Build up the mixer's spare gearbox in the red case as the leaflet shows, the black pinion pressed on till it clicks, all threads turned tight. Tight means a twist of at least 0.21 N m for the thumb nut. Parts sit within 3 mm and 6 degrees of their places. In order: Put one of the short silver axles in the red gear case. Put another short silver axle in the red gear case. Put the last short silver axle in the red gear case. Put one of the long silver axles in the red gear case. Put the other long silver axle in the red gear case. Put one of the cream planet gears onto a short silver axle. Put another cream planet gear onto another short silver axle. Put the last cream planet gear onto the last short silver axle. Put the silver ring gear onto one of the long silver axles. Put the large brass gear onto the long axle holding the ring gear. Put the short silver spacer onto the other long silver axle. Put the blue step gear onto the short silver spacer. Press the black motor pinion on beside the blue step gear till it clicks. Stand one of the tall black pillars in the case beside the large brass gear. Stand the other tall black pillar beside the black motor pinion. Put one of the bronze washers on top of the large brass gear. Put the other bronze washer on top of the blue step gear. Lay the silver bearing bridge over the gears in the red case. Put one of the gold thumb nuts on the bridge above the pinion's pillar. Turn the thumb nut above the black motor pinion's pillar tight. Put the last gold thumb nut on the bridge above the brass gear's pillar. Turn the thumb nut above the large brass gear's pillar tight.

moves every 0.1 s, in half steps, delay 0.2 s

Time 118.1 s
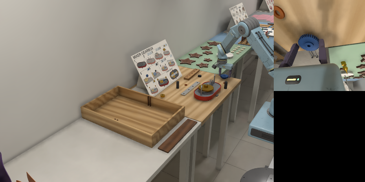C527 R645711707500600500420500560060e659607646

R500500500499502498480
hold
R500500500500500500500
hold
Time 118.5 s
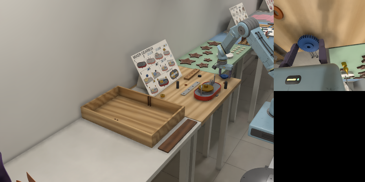C527 R645711707501600500421501561054e658607646

hold
hold
hold
hold
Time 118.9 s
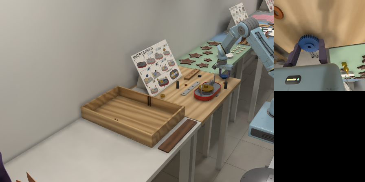C527 R645711707500600500420500561051e659607646

R500484500
R497464499
R493440492
R488426484
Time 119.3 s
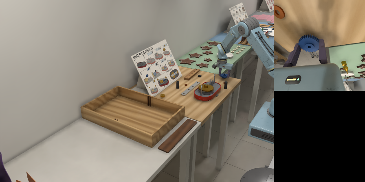C527 R645708707500600500420500561051e659605645

R478416471
R467420459
R455434443
R448452431
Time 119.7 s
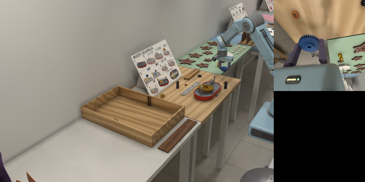C527 R640690701500600500420500561051e661597634

R442470425
R439484422
R438492421
R438498421
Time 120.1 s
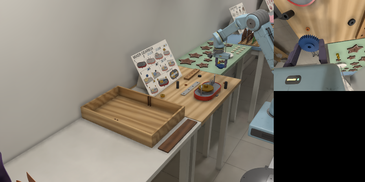C527 R628683684500600500420500561051e660591621

R438500421
R438502421
R444506428
R453514439
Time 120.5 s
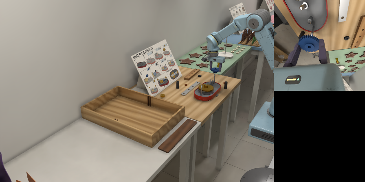C527 R614683667500600500420500561051e657589612

R470520460
R483522480
R494514494
hold
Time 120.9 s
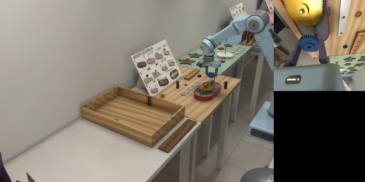C527 R607687657500600500420500561051e654590608

hold
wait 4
R500502500
R499506498501500502500
R499510498
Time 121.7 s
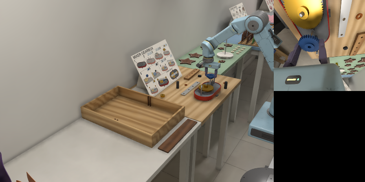C527 R607687657500600500420500561051e653590608

R499510498
R500510500
R500510500
R500508500
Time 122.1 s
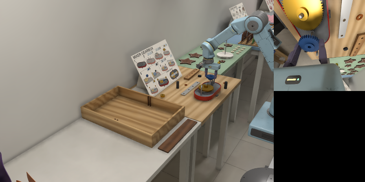C527 R607689657499600500420499561051e653591608

hold
hold
hold
R500510500
